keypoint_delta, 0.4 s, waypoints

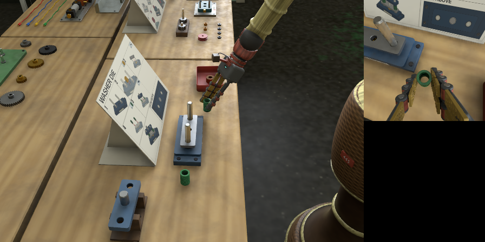R 74 818 1090, -52 84 -15, -26 1 96, 28. Camera 874, -2 64 77, 100 3 0

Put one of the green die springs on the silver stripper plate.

R439368425507500499505501476
